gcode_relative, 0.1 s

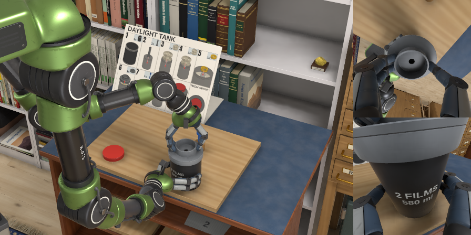R 562 -61 66, 98 5 -21, 5 -100 0, 94, tips 0 -55 145, 12 56 147, -12 56 147. L 567 -61 169, -1 0 -100, 71 -71 -1, 59, tips 0 38 145, 12 -38 146, -12 -38 146. Camera -373 -1104 1313, 53 61 -59, 75 -66 -1

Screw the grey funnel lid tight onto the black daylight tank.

T1 G91 G1 X0.0 Y0.0 Z0.0 A0.0 B0.0 C0.0 S78.9
T2 G91 G1 X0.2 Y1.0 Z-1.0 A0.0 B0.0 C-1.0 S44.2
